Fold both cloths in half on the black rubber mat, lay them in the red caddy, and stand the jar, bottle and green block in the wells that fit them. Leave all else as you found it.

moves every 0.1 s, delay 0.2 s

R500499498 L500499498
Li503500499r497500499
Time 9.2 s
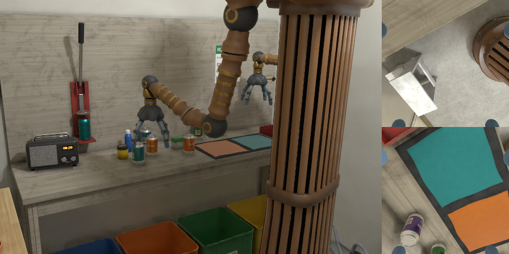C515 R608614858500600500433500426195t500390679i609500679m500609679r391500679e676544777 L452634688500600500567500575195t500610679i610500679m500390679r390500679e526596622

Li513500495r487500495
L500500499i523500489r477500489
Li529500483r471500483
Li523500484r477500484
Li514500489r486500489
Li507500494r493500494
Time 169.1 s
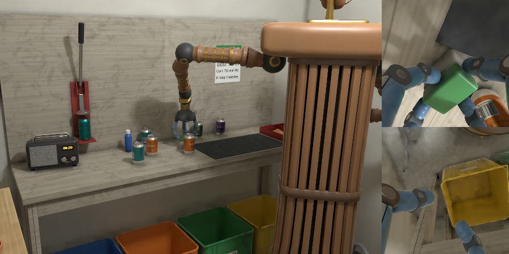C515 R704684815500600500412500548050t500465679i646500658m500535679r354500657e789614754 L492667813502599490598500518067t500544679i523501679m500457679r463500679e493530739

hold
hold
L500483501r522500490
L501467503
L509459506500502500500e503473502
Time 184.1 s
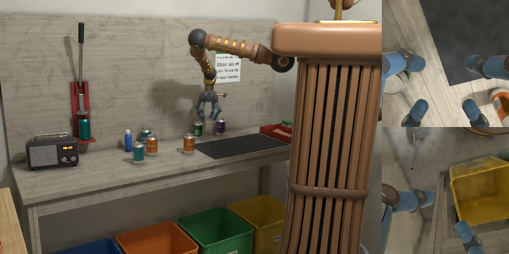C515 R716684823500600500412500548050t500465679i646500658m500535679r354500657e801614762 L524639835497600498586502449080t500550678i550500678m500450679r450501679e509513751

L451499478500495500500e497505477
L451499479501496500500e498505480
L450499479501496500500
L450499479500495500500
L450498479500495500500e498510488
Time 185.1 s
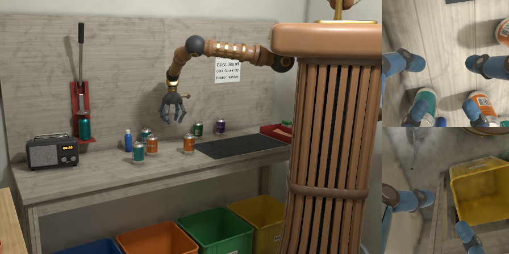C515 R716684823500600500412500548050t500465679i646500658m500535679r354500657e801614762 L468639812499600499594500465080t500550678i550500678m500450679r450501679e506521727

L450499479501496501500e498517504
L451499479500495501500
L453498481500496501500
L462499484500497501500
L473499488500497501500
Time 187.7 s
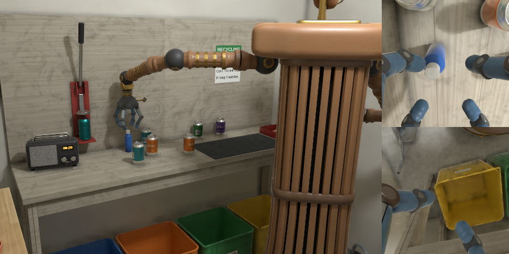C515 R693683808501600500412501548050t500465679i646500658m500535679r354500657e780614747 L406640783501600500597499476080t500550678i549500678m500450679r450501679e482535718

hold
hold
hold
hold
hold
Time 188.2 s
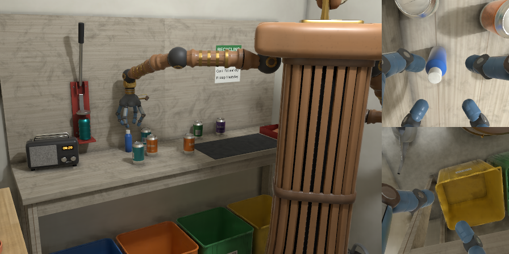C515 R695684809500600500413500548050t500465679i646500658m500535679r354500657e780614748 L409639785500600500597500475080t500550678i550500678m500450679r450501679e483536719

hold
hold
L496502508
L490509515
L492517514
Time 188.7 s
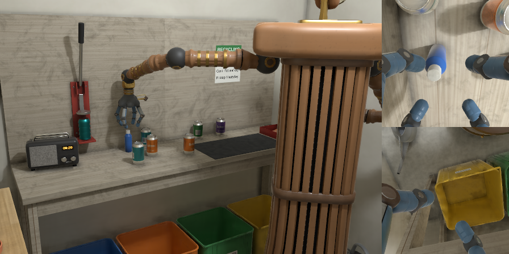C515 R695684809500600500413500548050t500465679i646500658m500535679r354500657e780614748 L408639786500600500597500476080t500550678i549500678m500450679r450501679e483535718

L497519506
L500511501
hold
L502497497
hold
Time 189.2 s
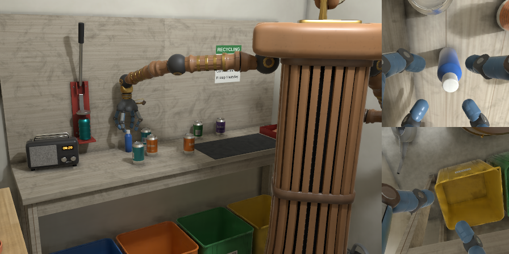C515 R695684809500600500413500548050t500465679i646500658m500535679r354500657e780614748 L405646791500600500597500476080t500550678i549500678m500450679r450501679e483544728

hold
hold
L500499499
L499499497
hold
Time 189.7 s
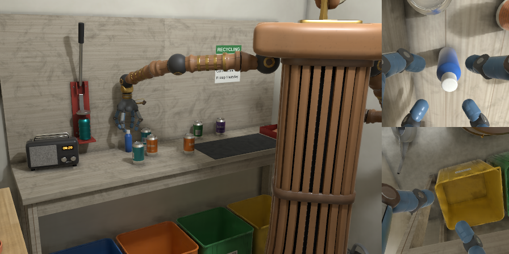C515 R695684809500600500413500548050t500465679i646500658m500535679r354500657e780614748 L405646791500600500597500475080t500550678i549500678m500450679r450501679e484544728

hold
hold
L502508496r501499500
L503517494t500496500i496500500m500505500r505499500
L503522495
L501521498r505500500e503514510
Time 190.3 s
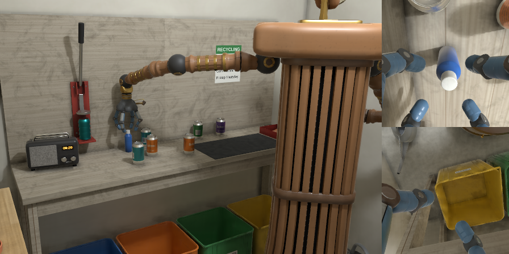C515 R695684809500600500413500548050t500465679i646500658m500535679r354500657e780614748 L405649790500600500597500476080t500550678i549500678m500450679r451500679e484547728

L501520499t500496500i496500500m500504500r504500500
L502516499
L502508499t500499500i497500499m500504499r504500499
Lt500494498i490500497m500511496r511500496
L501499498t500500501i499500500m500502500r502500500
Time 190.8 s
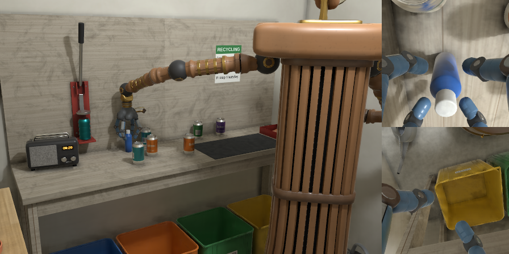C515 R695684809500600500413500548050t500465679i646500658m500535679r354500657e780614748 L405659789500600500597500476068t500544678i544500678m500456679r457500679e485552731

Lt500495499i493500498m500507498r507500498
Lt500501501i502500502m500497502r498500502
Lt500497501i499500502m500501502r502500502
Lt500498501i500500502m500500502r501500502
Lt500496501i497500501m500503501r504500501
Lt500495500i495500500m500505500r506500500
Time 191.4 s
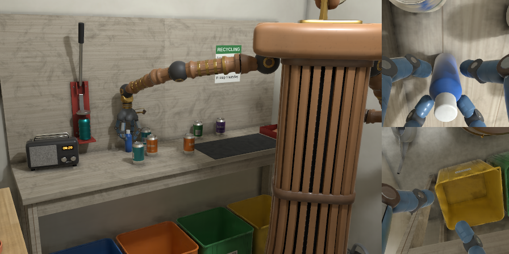C515 R695684809500600500413500548050t500465679i646500658m500535679r354500657e780614748 L405660789500600500597500475059t500540679i539500679m500462679r463500679e485553731

Lt500495500i495500500m500505500r506500500
Lt500494500i494500500m500505500r506500500
Lt500495500i495500500m500505500r506500500
Lt500495500i495500500m500505500r503500500
Lt500495500i494500500m500505500r500500499
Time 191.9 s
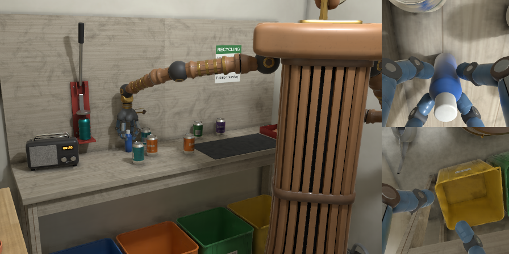C515 R695684809500600500413500548050t500465679i646500658m500535679r354500657e780614748 L405660789500600500597500475045t500533679i533500679m500468679r470500679e485553731

Lt500499499i498500499m500501499r503500498
Lt500494497i490500496m500509496r512500495
Lt500489495i484500492m500516492r519500492
Lt500489495i484500492m500516492
hold
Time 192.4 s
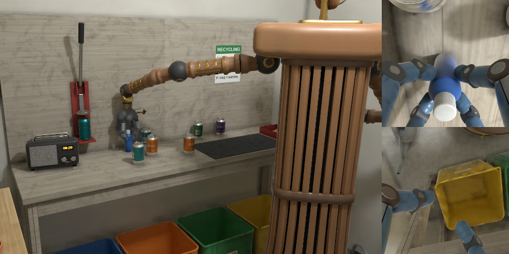C515 R695684809500600500413500548050t500465679i646500658m500535679r354500657e780614748 L405660789500600500597500475038t500529679i530500679m500471679r472500679e485553731

hold
Lm499515493
hold
L502496498
hold
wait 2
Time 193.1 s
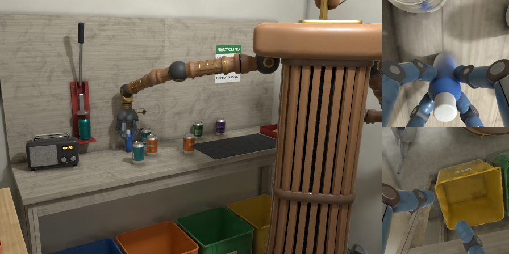C515 R695684809500600500413500548050t500465679i646500658m500535679r354500657e780614748 L405660789500600500597500475038t500529679i530500679m500471678r473500679e485553731

L501483499
L501468499
L501456498t500489495i483500492m499516493r518501492e498473491
L502453498t500488494i481500491m499518491r520501490e498472494
L501452498t500486493i479500489m499520490r522500489e499473496
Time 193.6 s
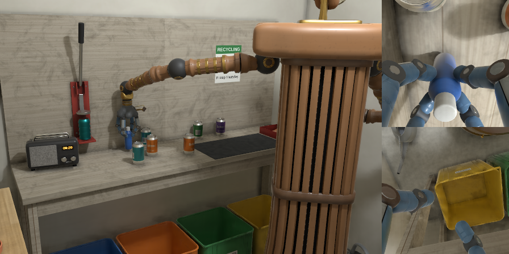C515 R695684809500600500413500548050t500465679i646500658m500535679r354500657e780614748 L405654789500600500597500476038t500529679i530500679m500472678r473500679e484548728

L503454500i478500489m500521489r523500488e500476496
L508455501e500475494
L516458504e502471490
L532471508e502472487
L546485511e503476484
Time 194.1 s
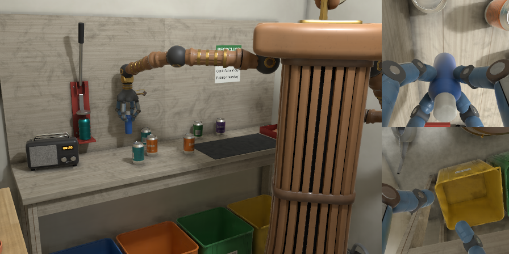C515 R695684809500600500413500548050t500465679i646500658m500535679r354500657e780613748 L408627790499600500597501475037t500529678i529500679m500472678r473500679e483528720

L552494514e504481485
L553497515e503484491
L553499515e503484497
L553499515e503484501
L554499515e503486502
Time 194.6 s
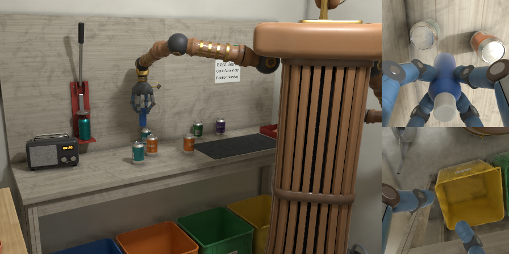C515 R695684809500600500413500548050t500465679i646500658m500535679r354500657e780614748 L430621796499600500597501476037t500529678i529500679m500472678r473500679e485517713

L554498515e503487504
L553498514e503488507
L553499515e502491511
L553499515e502491512
L553498515e502492515
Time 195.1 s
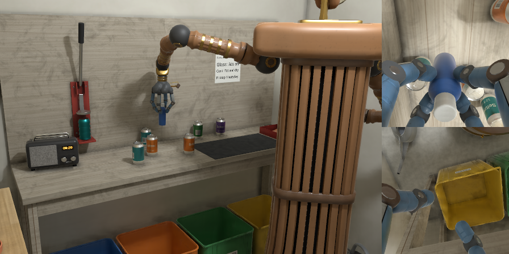C515 R695684809500600500413500548050t500465679i646500658m500535679r354500657e780614748 L459621805499600500597501476037t500529678i529500679m500472678r473500679e487508713

L553498514e503491518
L554498515e503492520
L554499515e503494523
L553500516e503495525
L552501517e503498528
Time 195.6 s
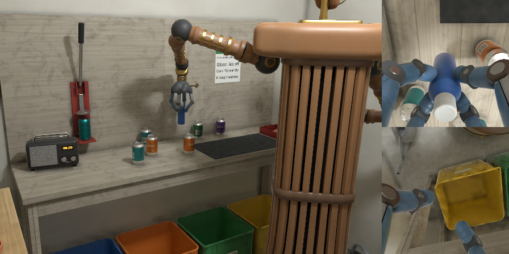C515 R695684809500600500413500548050t500465679i646500658m500535679r354500657e780614748 L491621814499600500597501476037t500529678i529500679m500472678r473500679e489500724

L552502517e503501531
L551503518e504502534
L551503519e506504537
L551505520e503516536
L550506522e500526534
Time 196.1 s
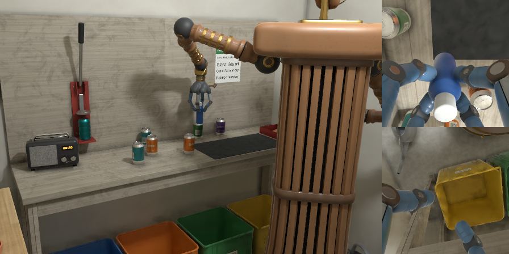C515 R695684809500600500413500548050t500465679i646500658m500535679r354500657e780614748 L519623825499600500597500476037t500529678i529500679m500472678r473500679e492500741

L549507522e505522539
L549507522e511514543
L550507522e515511545
L550506522e518513546
L550506522e520513545
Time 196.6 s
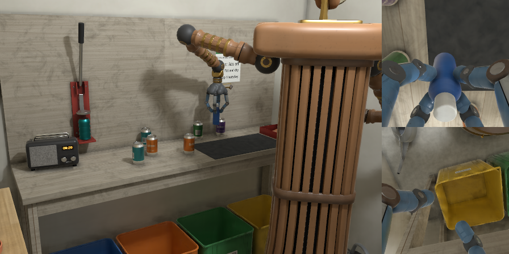C515 R695684809500600500413500548050t500465679i646500658m500535679r354500657e780614748 L546628837500600500597500476037t500529678i529500679m500472678r473500679e496509763

L549506521e523512544
L549505521e525513543
L550504521e528512542
L551504520e530513541
L551504520e532513539
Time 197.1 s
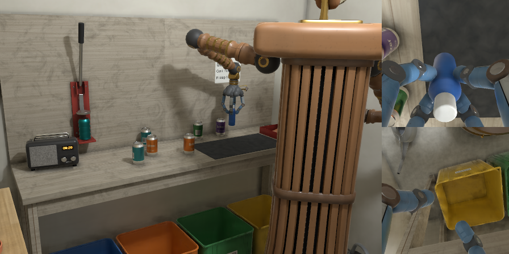C515 R695684809500600500413500548050t500465679i646500658m500535679r354500657e780614748 L574632850500600499597500476037t500529678i529500679m500472678r473500679e509515787

L551503520e535512538
L550503520e535513535
L550502520e538513534
L551502519e540513532
L552501519e542511530
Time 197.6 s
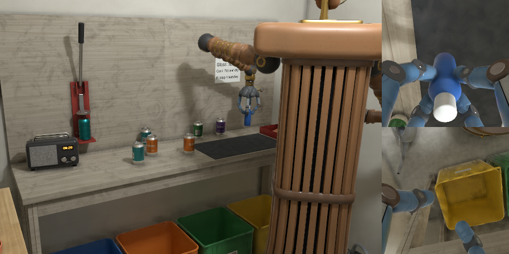C515 R695684809500600500413500548050t500465679i646500658m500535679r354500657e780614748 L599635861500600499597500476037t500529678i529500679m500472678r473500679e524520803

L552500519
L552500518
L551500517e546512523
L551499518e549509521
L551499518
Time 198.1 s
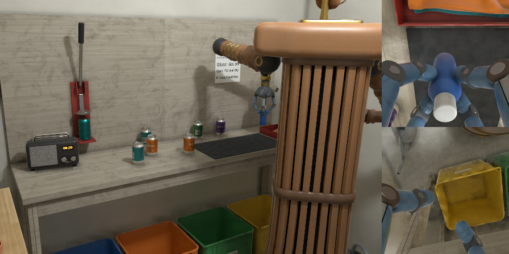C515 R695684809500600500413500548050t500465679i646500658m500535679r354500657e780614748 L627636872500600499597500476037t500529678i529500679m500472678r473500679e547526818

L551499517
L551499518e551514513
L551499518e555511511
L551498518
L551499517
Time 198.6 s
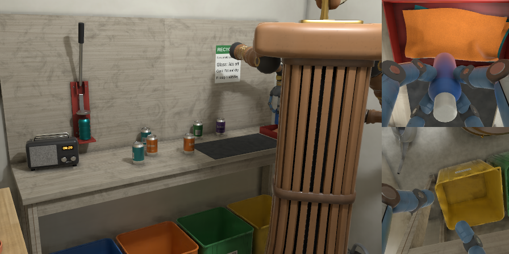C515 R695684809500600500413500548050t500465679i646500658m500535679r354500657e780614748 L658637884500600499597500476037t500529678i529500679m500472678r473500679e579533829

L550500517
R499499499 L548502517e562518497
L543506516e562517493
L527514510
L510519503
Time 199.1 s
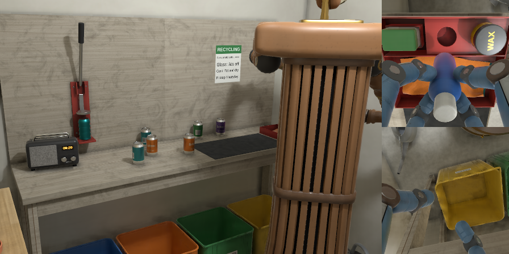C515 R695684809500600500413500548050t500465679i646500658m500535679r354500657e780614748 L686638894500600499597500476037t500529678i529500679m500472678r473500679e612542828

L499514500
L496504500502500499500
hold
hold
hold
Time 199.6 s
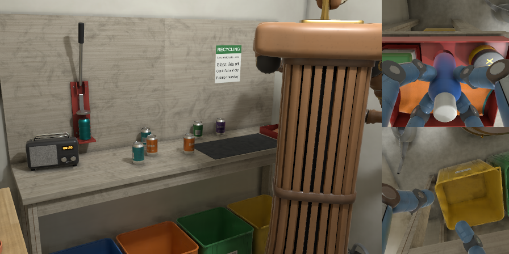C515 R695684809500600500413500548050t500465679i646500658m500535679r354500657e780614748 L691645896500600500597500476037t500529678i529500679m500472678r473500679e616546827

Lt500485492i478501488m498521489
L498498499
L496499499
hold
hold
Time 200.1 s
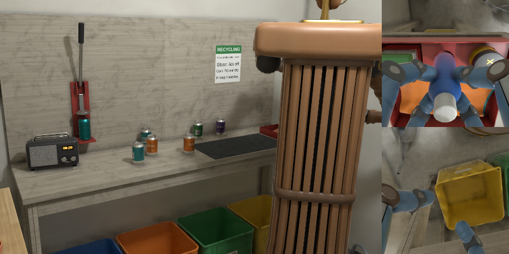C515 R696684809500600500413500548050t500465679i646500658m500535679r354500657e780614748 L691645896500600500597500475037t500528678i529500678m500472678r473500679e616546827

hold
L499502499499500500500
L498505499
L498507498499500501500
L498506498
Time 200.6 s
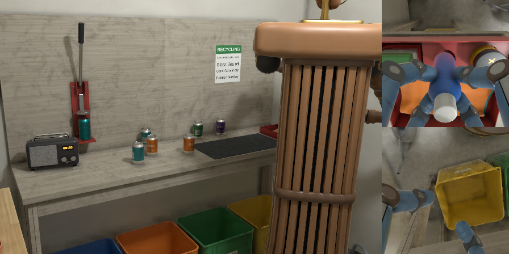C515 R696684809500600500413500548050t500465679i646500658m500535679r354500657e780614748 L691646896500600499597500475037t500528678i529500678m500472678r473500679e617548827

L499503498
L498499499
hold
hold
hold
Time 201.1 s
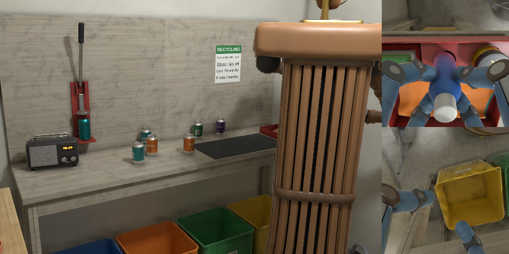C515 R696684809500600500413500548050t500465679i646500658m500535679r354500657e780614748 L690649896499600499597501475037t500528678i529500678m500472678r473500679e618549827

hold
L499500498
L499502498
L498503498499500499500
L498504498
L498504498
L499504498
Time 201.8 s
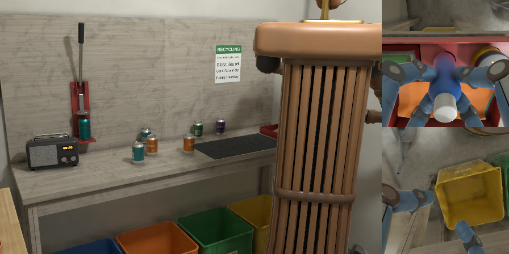C515 R696684809500600500413500548050t500465679i646500658m500535679r354500657e780614748 L691650896499600498597500475037t500528678i529500678m500472678r473500679e618550826

L499504499
L499504498i479501489m500521489
L498504498
L498504499
L498504499
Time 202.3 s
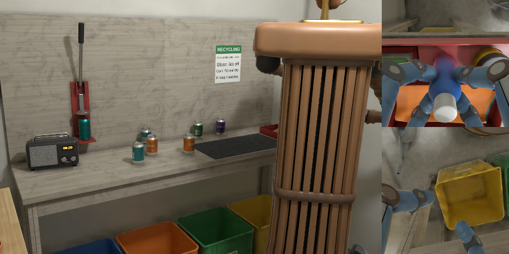C515 R696684809500600500413500548050t500465679i646500658m500535679r354500657e780614748 L691653896500600498597500475037t500528678i529500678m500472678r473500679e620553826

L498503498
L499503498
L499504498
L498504498
L498504498
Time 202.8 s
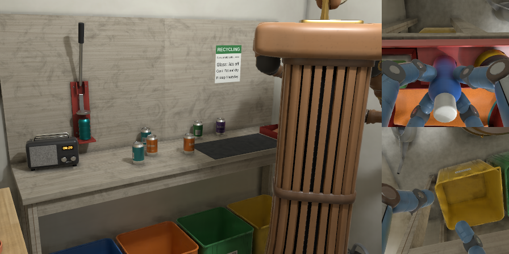C515 R696684809500600500413500548050t500465679i646500658m500535679r354500657e780614748 L691656896500600498597500475037t500528678i529500678m500472678r473499679e621555825

L499503498
L499501498
hold
hold
hold
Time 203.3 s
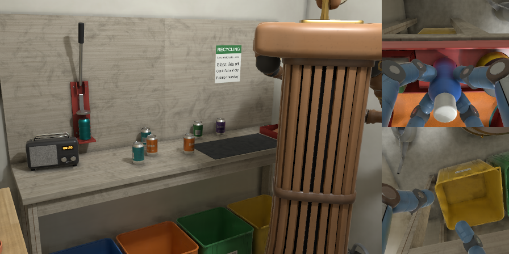C515 R696684809500600500413500548050t500465679i646500658m500535679r354500657e780614748 L691659896500600498597500475037t500528678i529500678m500472678r473499679e621557825

hold
L498498498
hold
L498498498
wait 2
Lt500493496i489500495m500511495r512500494
Lt500501500i499500500m500501500r501500500
Li501500500m500499500r499500500
Lt500501500i501500500m500498500r498500500
Lt500501499i502500499m500498499r498500499
Lt500502499i502500499m500498499r498500499
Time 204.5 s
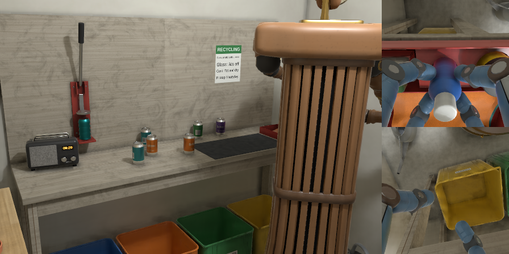C515 R696684809500600500413500548050t500465679i646500658m500535679r354500657e780614748 L690659896500600498597500475041t500531679i531500679m500470679r471500680e621557825

Lt500509500i508500500m500492500r490500500
Lm500492501
Lr492500500
hold
hold
hold
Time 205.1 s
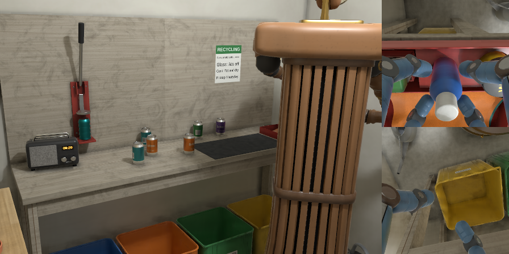C515 R696684809500600500413500548050t500465679i646500658m500535679r354500657e780614748 L690659896500600498597500475059t500540679i539500679m500461679r460500679e621557825

hold
L498498498
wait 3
L499483498e504490501
L499468498
L498458499
